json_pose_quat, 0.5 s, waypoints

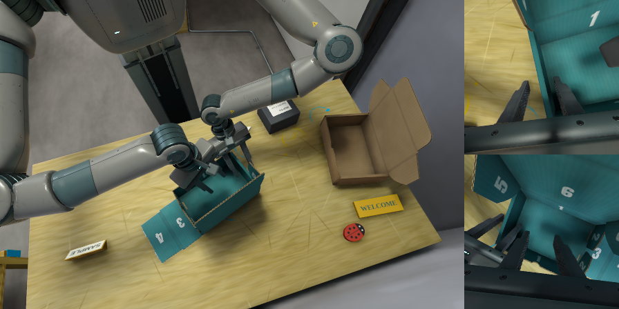R 520 -4 123, 13 22 -97, 41 -90 -16, 50. L 489 108 26, 44 11 -89, 7 -99 -9, 50. Base. Camera 769 -33 836, -39 15 -91, 45 89 -5
{"right": {"position": [0.520, -0.004, 0.123], "rotation": [0.098, -0.971, -0.201, -0.085], "gripper": 0.050}, "left": {"position": [0.489, 0.108, 0.026], "rotation": [0.053, -0.972, -0.026, -0.230], "gripper": 0.050}, "base": [0.000, 0.000, 0.000]}

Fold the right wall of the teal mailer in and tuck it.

{"right": {"position": [0.515, -0.199, 0.110], "rotation": [0.053, -0.991, -0.104, -0.058]}, "left": {"position": [0.496, 0.094, 0.024], "rotation": [0.029, -0.982, -0.035, -0.185]}}
